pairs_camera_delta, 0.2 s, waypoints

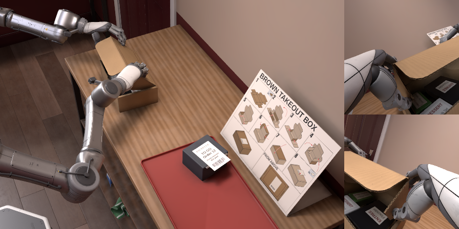R -148 -142 1842, 13 13 98, 61 -80 3, 52, tips 13 18 134, 25 87 135, 6 85 135, -11 82 131. L -239 -282 1982, 56 75 34, -83 47 31, 64, tips 12 -10 134, 25 -91 135, 6 -89 135, -11 -89 131. Base. Camera 1333, -1 -71 -70

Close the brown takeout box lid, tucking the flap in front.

R: position x=+0 y=+0 z=+0 rotation rx=-0.1 ry=+0.0 rz=+0.1 grip=+2 thumb thumb_x=-1 thumb_y=-3 thumb_z=+0 index index_x=+0 index_y=+0 index_z=+1 middle middle_x=+0 middle_y=+3 middle_z=+0 ring ring_x=-1 ring_y=+7 ring_z=+0 | L: position x=-1 y=+2 z=+1 rotation rx=-0.1 ry=-0.1 rz=+0.2 grip=-2 thumb thumb_x=+0 thumb_y=-2 thumb_z=+0 index index_x=+0 index_y=+1 index_z=+0 middle middle_x=+0 middle_y=+0 middle_z=+0 ring ring_x=+0 ring_y=+0 ring_z=+0 | base forward=+0 left=+0 turn_left=+0.0
